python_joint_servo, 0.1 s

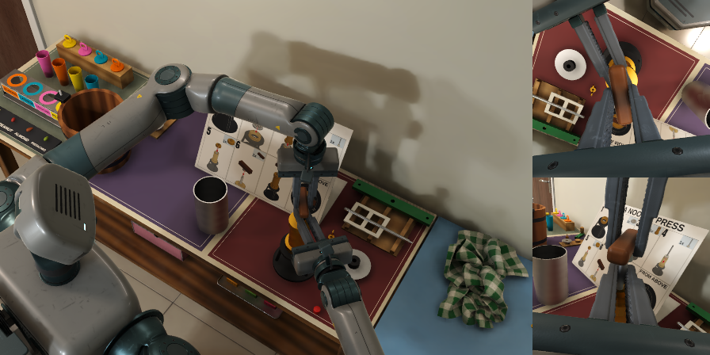R joints 55 62 -68 125 -109 11 1, 591 -107 1009, 49 85 -17, 87 -50 0, 11. L joints 100 1 -82 79 -82 99 -55, 590 -108 1057, 0 0 -100, -72 70 0, 21. Torso joints 666. Base. Camera -99 -612 2198, 46 42 -78, 69 -72 2
right.servo_j([0.962, 1.076, -1.195, 2.183, -1.910, 0.192, 0.011])
right.gripper.move(0.011)
left.servo_j([1.739, 0.016, -1.436, 1.376, -1.434, 1.733, -0.957])
left.gripper.move(0.021)
torso.move(0.666)
base.move(0.000, 0.000, 0.000)

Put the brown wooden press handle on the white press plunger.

right.servo_j([0.964, 1.076, -1.196, 2.183, -1.908, 0.193, 0.009])
right.gripper.move(0.000)
left.servo_j([1.729, 0.012, -1.423, 1.371, -1.445, 1.745, -1.333])
left.gripper.move(0.061)
